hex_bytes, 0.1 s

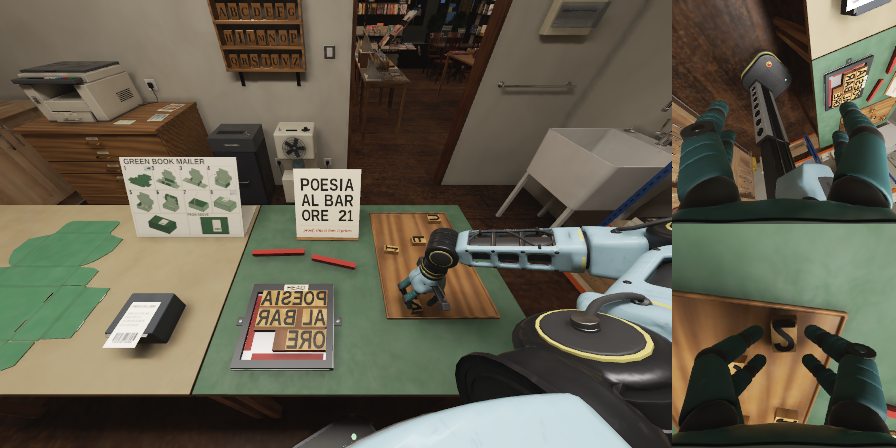R 232 596 309, 0 100 0, -99 0 -13, 42, tips 19 -29 131, 19 29 131, -19 29 131, -19 -29 131. L -474 306 -88, 35 92 16, 28 -27 92, 112, tips 19 66 131, 19 -66 131, -19 -66 131, -19 66 131. Base. Camera 655, 0 70 72, 100 0 0

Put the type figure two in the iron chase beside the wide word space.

8037FD8308008008009EF800800800800800800800800800800800800800800800800800800000800800800800800800800800800800800800800800800
